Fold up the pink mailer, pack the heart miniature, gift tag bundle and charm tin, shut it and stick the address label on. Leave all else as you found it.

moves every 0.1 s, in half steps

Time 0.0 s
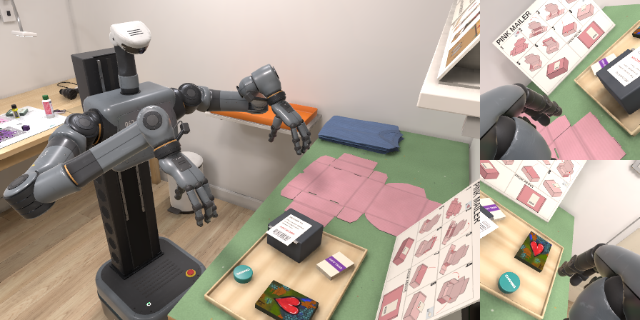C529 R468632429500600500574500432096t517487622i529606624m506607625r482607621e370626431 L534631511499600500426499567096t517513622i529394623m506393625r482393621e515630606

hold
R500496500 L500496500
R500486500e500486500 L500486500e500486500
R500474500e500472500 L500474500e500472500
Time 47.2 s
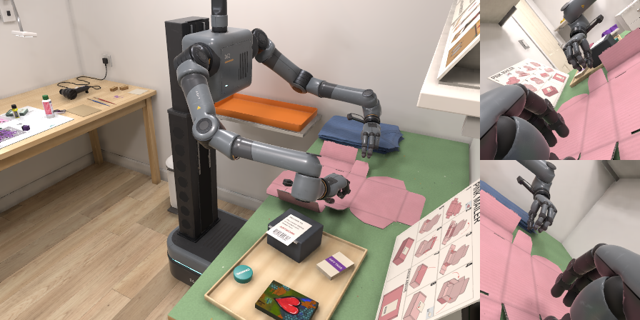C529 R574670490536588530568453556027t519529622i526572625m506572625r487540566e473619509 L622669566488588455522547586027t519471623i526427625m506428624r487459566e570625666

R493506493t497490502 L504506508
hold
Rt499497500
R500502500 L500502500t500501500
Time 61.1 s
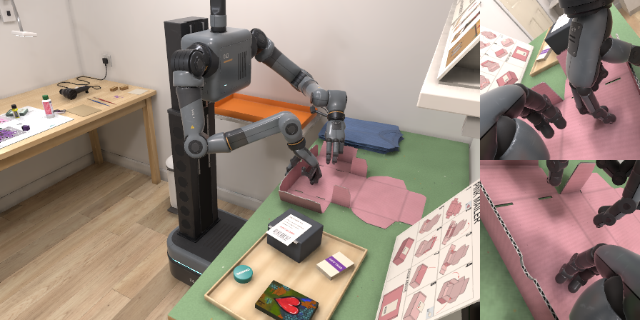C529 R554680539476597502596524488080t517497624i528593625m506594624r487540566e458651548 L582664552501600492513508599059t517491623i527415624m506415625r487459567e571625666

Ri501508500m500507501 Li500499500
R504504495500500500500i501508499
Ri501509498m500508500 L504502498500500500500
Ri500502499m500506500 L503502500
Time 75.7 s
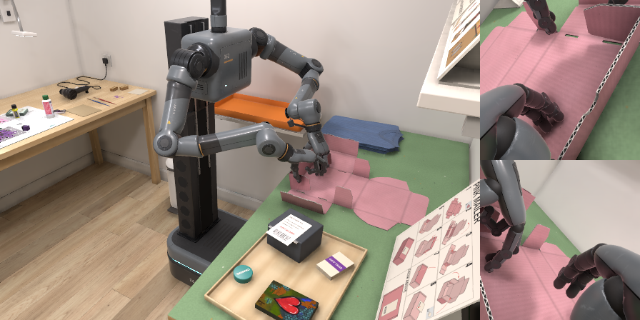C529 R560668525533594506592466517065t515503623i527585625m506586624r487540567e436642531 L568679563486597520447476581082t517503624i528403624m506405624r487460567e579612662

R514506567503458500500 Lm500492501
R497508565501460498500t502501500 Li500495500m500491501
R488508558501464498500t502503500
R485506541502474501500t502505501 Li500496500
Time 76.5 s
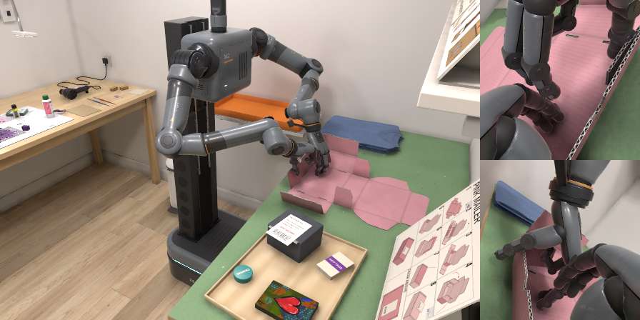C529 R558669543529594518579466550065t514504623i527585625m506586624r487540567e439637524 L568679563487597520446476581083t518504624i528403625m506406625r487460566e579612662

R500504503t505506500 Lt499488502i500504501m500505500r500500497
Rt506505500 Lt499494501i500502501m500501500r500500497
R502504501t505504501i500499500m500498500 Lt500499500i500501500m500497500r500500497
R516504482502514501500t503507501i499493500m500493500 Lt500501500i500499500m500496500r500500497
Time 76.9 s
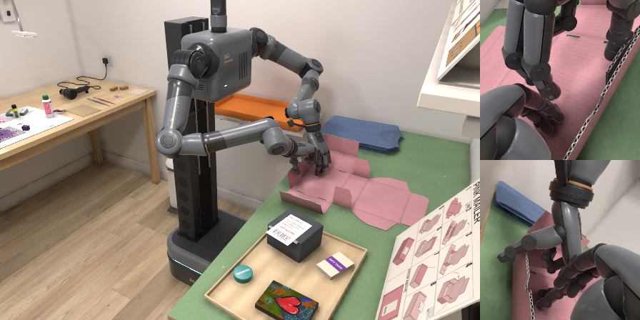C529 R558669543529594519579466550060t515508623i527585625m506586624r487540567e439637524 L568679563486597519447476581077t517500624i528404625m506410625r487460562e579612662

R532502456502528501500t502512500i499489500m500488500 L500518503t500501500r500499498
R530498435500538500500t500511500i499489500m500488500 Lt500501500m500498500r500499500
R516496423500542500500t500510500i499488500m500488500 Lt500501500r500500502
R497498422500544500500t500508500i499494500m500495500 Lr500500503
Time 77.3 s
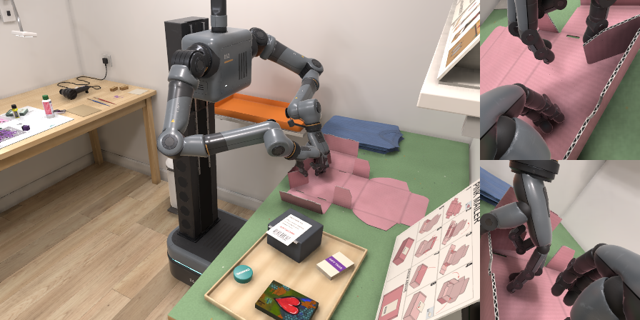C529 R563668531532594512589466530035t517521624i526573625m506572625r487540567e440639526 L568679563486597519447476581081t517503624i528404625m506407625r487459561e579612662

R481500427500544500500t500502500i500495500m500495500e471522543 Lt500498500i500499500m500501500
R472492440498540499500t500503500 Lt500496501i500500499
R468484455498534499500t500503499i500496499m500497499r500500499 L499518504508500503500r500500499
R477476471500502500500t500501500i500499500m500499500r500501500 Lt500497500m500501500
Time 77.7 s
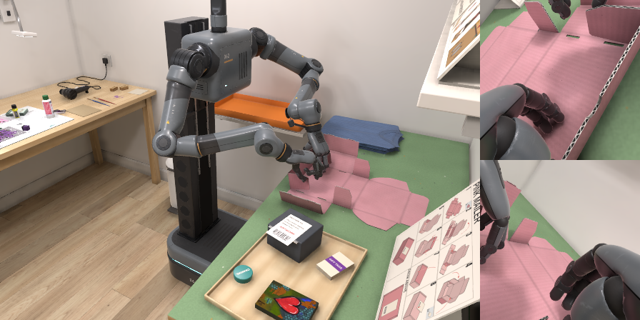C529 R557666518535594502594465503025t517525624i525567625m506567624r487540567e433643535 L568679563486597520447476581079t517502624i528404625m506408625r487459563e579612662

R486474482500462500500t500501500 Lt500498500
R489476477501440498500e512448422 Lt500500499
R486478468502432497500e534464443 Li500501501m500501500r500500501
R480488453505432494500e548470451 Lr500500502
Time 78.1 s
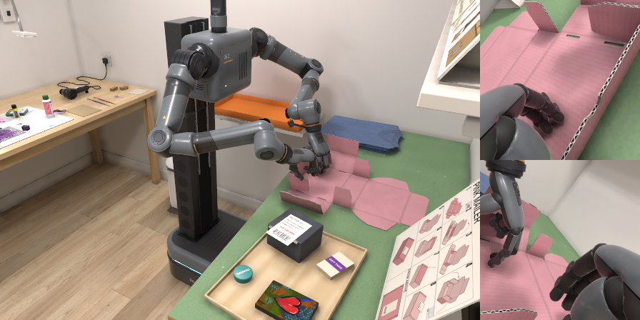C529 R553661514532594515586465537024t517526624i525567625m506567625r487541567e435634521 L568679563486597520447476581077t517501624i528405624m506408624r487459562e579612662

R470504426509436491500e558472458 Lt500501500i500499500m500496500
R462518409511442491500 Lr500500502
R462526403510446490500
R471536427507456493500 Lt500498500i500501500m500502500
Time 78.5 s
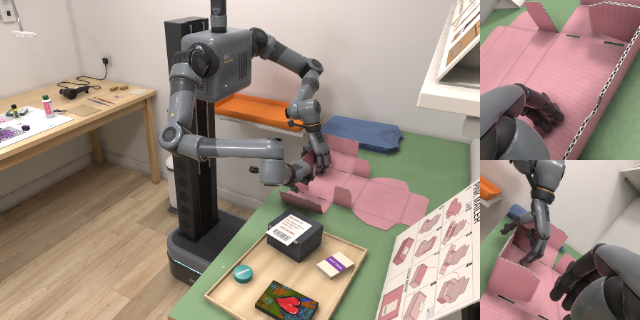C529 R545664497528590534560456567024t517526624i525567625m506567625r487541567e449628513 L568679563486597520447476581079t517502624i528405624m506407624r487459564e579612662

R491550469505474496500 Lt500498500
R504556498503488500500 Lr500500501
R509550511
R509532511
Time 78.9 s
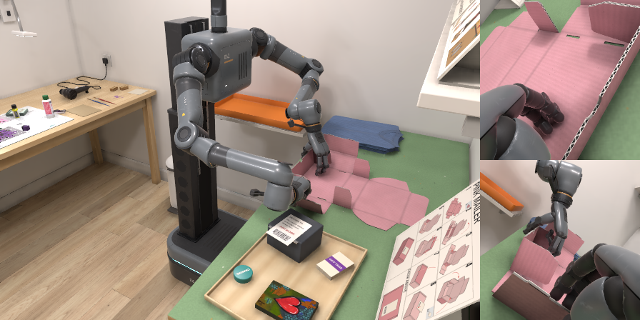C529 R544674495525588540550453573024t517526624i525567625m506567625r487541567e459628512 L568679563486597520447476581077t517500624i528405624m506409624r487459565e579612662

R505516506
hold
hold
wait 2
Rt500505500i499494500m500495500
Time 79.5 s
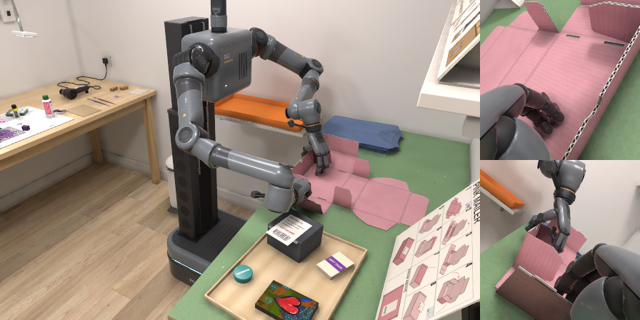C529 R545676496525588540550453573024t517526624i525567625m506567625r487541567e459628513 L568679563486597520447476581077t517500624i528405624m506409624r487459565e579612662

hold
Rt500505500i499493500m500495500
Rt500505500i499493500m500495500
Rt500504500i499493500m500495500
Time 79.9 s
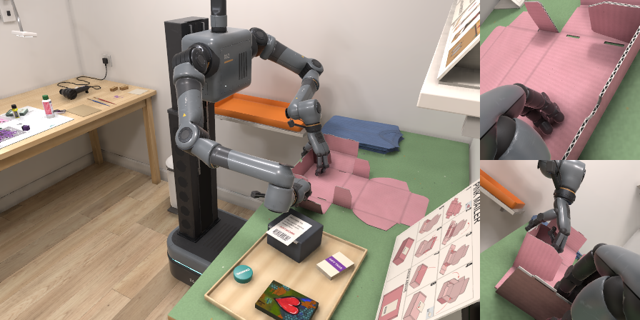C529 R545676496525588539550453573010t517533624i525559625m506560625r487541567e459628513 L568679563486597520447476581077t517500624i528405624m506409624r487459565e579612662

Rt500504500i499493499m500495500
Rt500505500i499494499m500495500
Rt500505500m500495500
Rt500505500i500499500m500495500
